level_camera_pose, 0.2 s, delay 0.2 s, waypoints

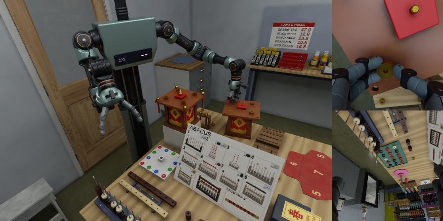R -205 398 576, 28 83 -49, 87 0 50, 126, tips 0 -75 146, 12 74 147, -12 74 147. L 395 601 1070, 0 100 0, -75 0 -66, 13, tips 0 15 144, 12 -15 146, -12 -15 145. Base. Camera 795, -4 52 86, 100 8 0
R449599394528583451587500550126t500500500i500500500m500500500 L599650518500600500425500434013t500500500i500500500m500500500 B500500500

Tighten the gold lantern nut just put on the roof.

R449599394528582451587500550126 L599650518500600500403500524000t500465477i500529485m500529485 B500499500
